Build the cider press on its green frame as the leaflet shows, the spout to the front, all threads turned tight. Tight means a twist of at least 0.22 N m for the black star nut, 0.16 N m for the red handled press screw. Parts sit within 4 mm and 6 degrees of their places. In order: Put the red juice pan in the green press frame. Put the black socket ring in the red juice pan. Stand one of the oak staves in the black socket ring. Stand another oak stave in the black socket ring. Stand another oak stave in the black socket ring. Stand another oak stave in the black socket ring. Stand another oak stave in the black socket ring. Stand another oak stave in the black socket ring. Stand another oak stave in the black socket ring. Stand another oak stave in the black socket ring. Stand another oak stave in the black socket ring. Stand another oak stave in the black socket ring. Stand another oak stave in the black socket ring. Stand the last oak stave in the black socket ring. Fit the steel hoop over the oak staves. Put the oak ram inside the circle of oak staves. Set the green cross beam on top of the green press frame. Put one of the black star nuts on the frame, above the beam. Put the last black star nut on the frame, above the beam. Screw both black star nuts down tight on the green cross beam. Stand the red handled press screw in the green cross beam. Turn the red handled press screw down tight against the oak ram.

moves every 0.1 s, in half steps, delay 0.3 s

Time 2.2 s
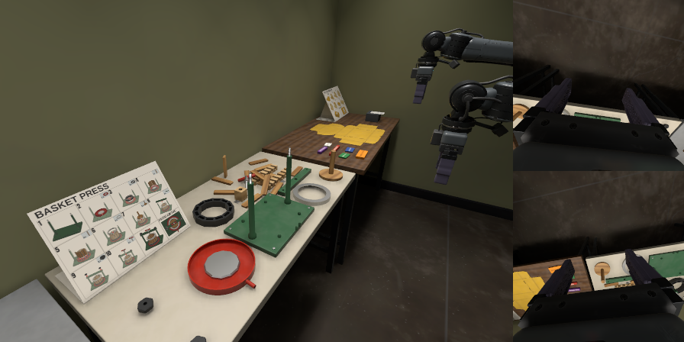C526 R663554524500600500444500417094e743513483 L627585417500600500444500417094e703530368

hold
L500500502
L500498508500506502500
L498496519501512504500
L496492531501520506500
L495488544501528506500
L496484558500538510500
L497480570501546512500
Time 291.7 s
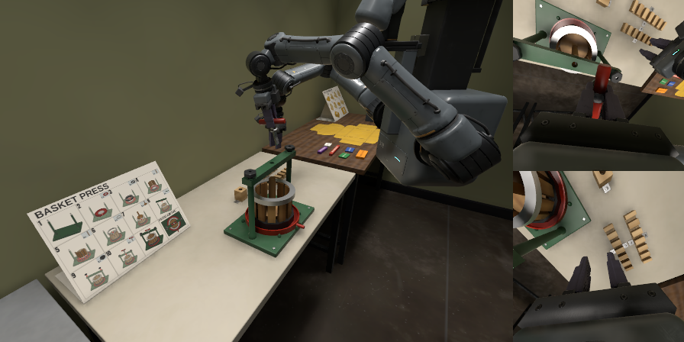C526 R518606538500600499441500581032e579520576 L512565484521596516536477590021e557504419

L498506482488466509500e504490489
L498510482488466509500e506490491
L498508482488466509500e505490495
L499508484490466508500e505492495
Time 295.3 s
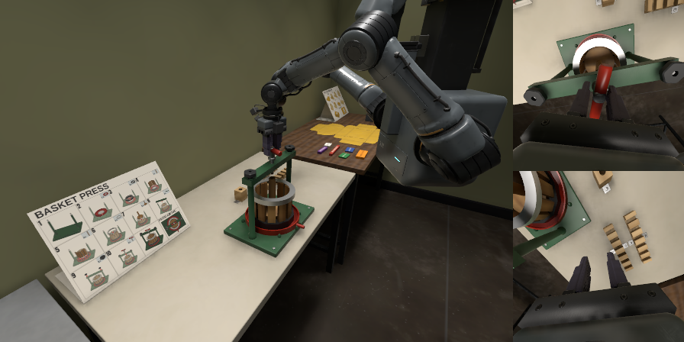C526 R518606538500600499441500581032e580520576 L510589474499600501583500556032e559499412

L498462500
L500454500
L498458498500500500468
L482474492
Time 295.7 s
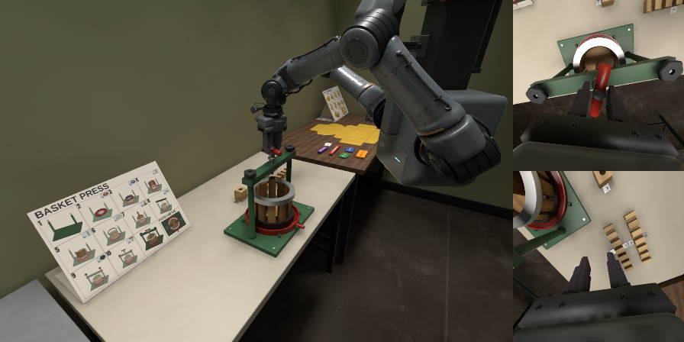C526 R518606538500600499441500581032e580520576 L510586474499600501583500556032e559498412

L465492481498500498500
L458500476
L461504480
L477518487
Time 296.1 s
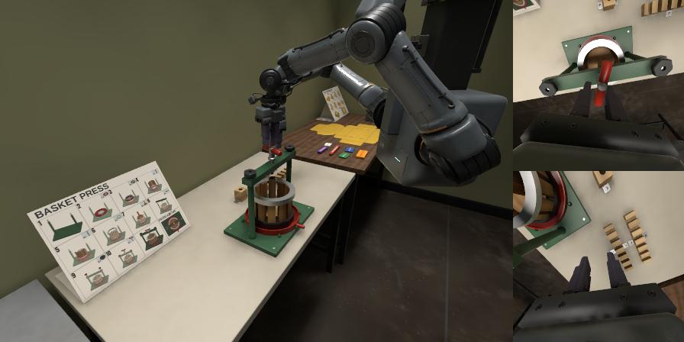C526 R518606538500600499441500581032e580520576 L508579473499600501583500556020e563495412

L493534495
L500542500
L501538506500500500500
L502522536
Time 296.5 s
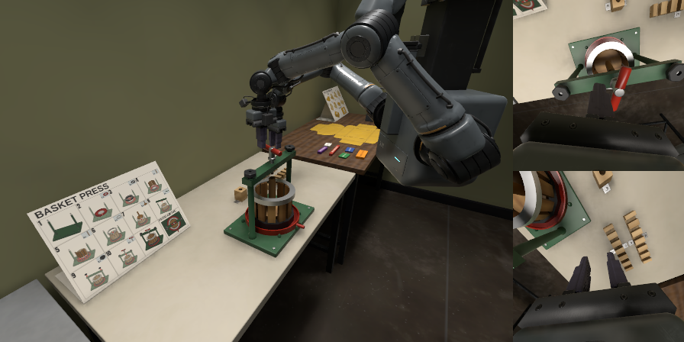C526 R518606538500600499441500581032e580520576 L501581469499600500583500556000e560498413

L506508564
L510502557500494500500
L515502534500486500500
L525500523500484500500
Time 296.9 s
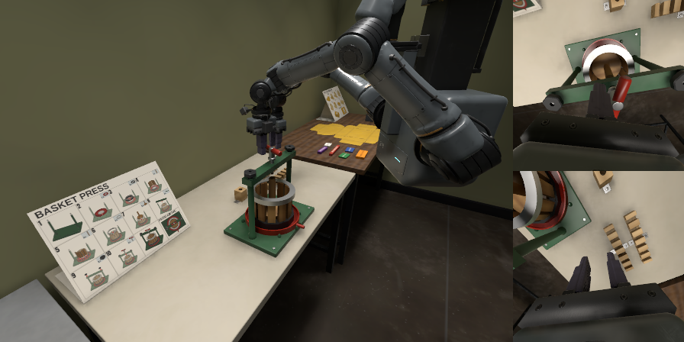C526 R518606537500600499441500581032e580520576 L501588474500600500583500556000e557501415

L538500525500484500500
L551500518502484500500
L558502502502484500500
L551500481500484500500
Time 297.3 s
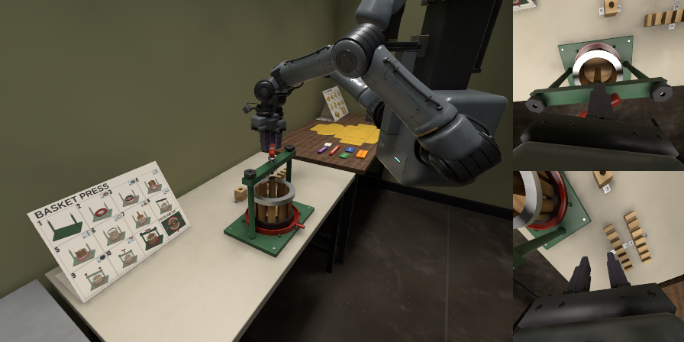C526 R518606537500600499441500581032e580520576 L506588482500600500577500564000e558504422

L543500464500484500500
L530502451500484498500
L514502442500484498500
L497500446500484500500e499490455
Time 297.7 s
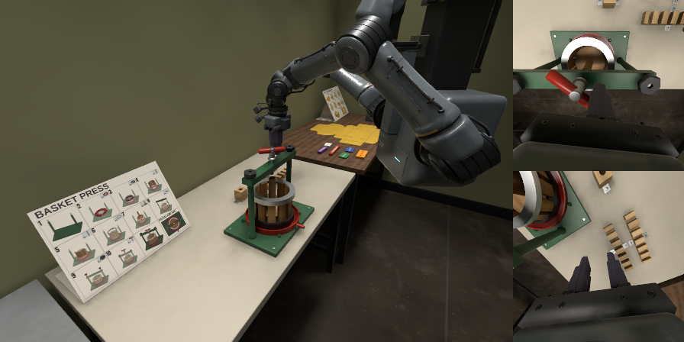C526 R518606538500600499441500581032e580520576 L516588482499600501570500571000e558501416

L482500455500484500500
L461500463498484500500
L447502470498484500500
L445500489500486500500
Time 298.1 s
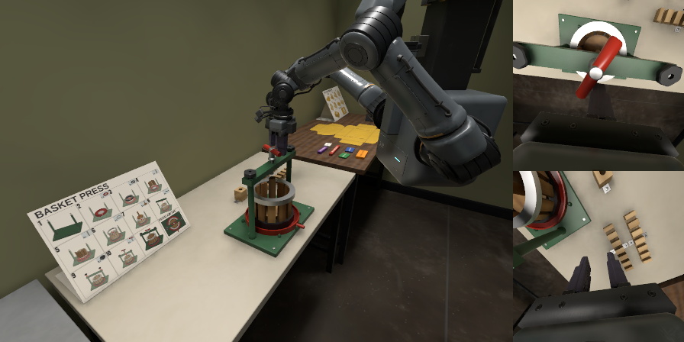C526 R518606538500600499441500581032e580520576 L519588470499600501559500580000e557498404

L450500507500486500500
L453502528500484500500
L457502548500484500500
L474502553500484502500
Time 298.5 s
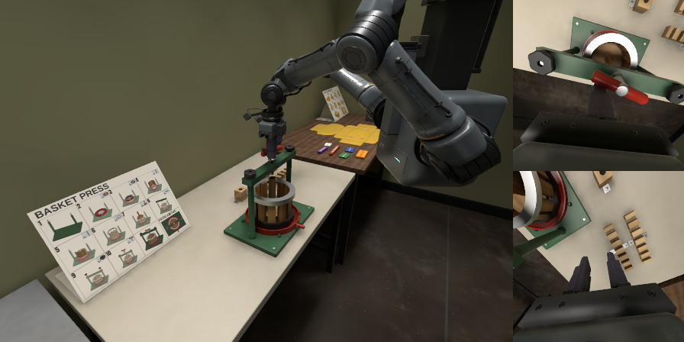C526 R518606538500600499441500581032e580520576 L508588465500600500550500587000e555500403

L494500550500484502500
L512500547500484500500
L526500546500484500500
L540502536500484500500
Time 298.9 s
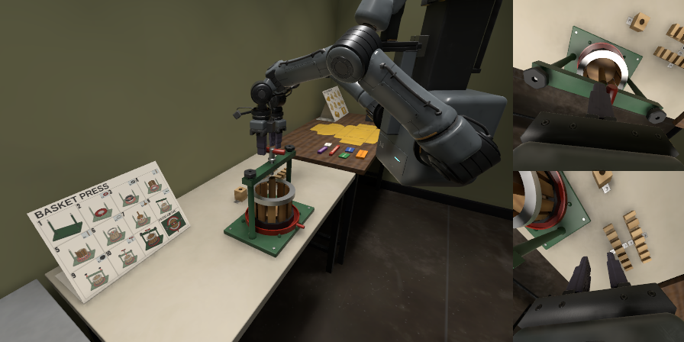C526 R518606538500600500441500581032e580520576 L501589475500600500539500592000e553505415

L550502522500484500500
L556502502500484500500
L556500484500484500500
L548500467500484500500
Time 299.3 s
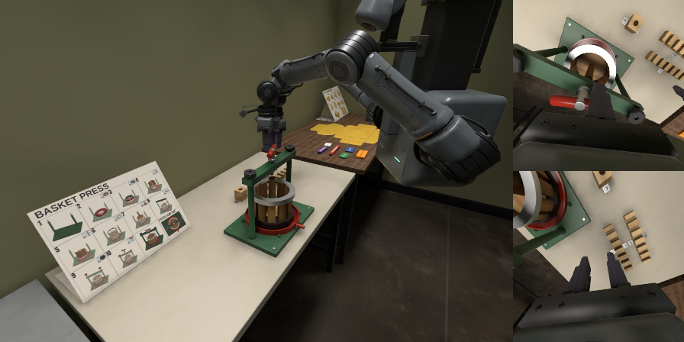C526 R518606538500600500441500581032e580520576 L506589483500600500528500596000e554507421

L535500454500484500500
L516502452500484500500
L503502454500486498500e497492458
L498500470500492498500
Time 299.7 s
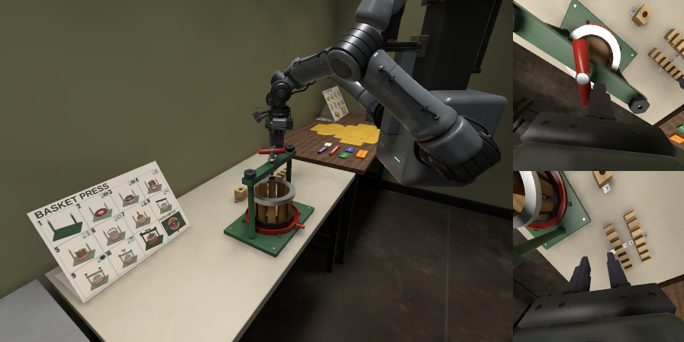C526 R518606538500600499441500581032e580520576 L519589479499600500515500599000e553505413

hold
L500500500
hold
hold
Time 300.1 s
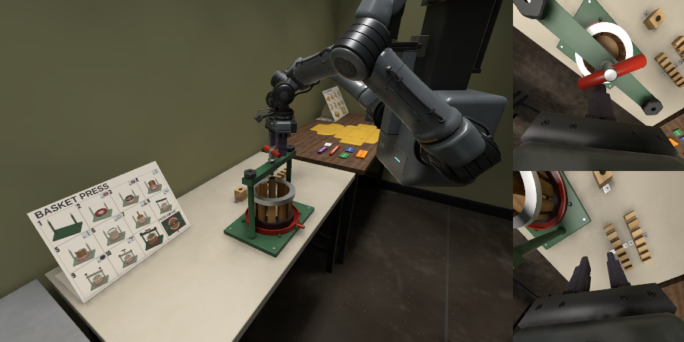C526 R518606538500600499441500581032e580520576 L520589471500600500507500600000e552503403

hold
L483500479500492500500
L465502462500486500500
L452502465500484500500
L447500483500484500500
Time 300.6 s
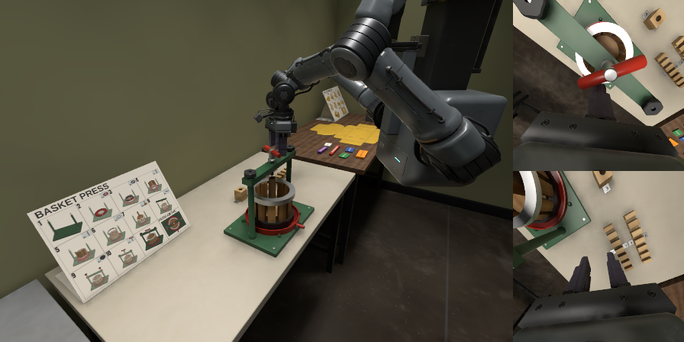C526 R518606538500600499441500581032e580520576 L520589471500600500507500600000e552503403

L442500508500484500500
L442500527498484500500
L457500536498484502500
L476502540500484502500
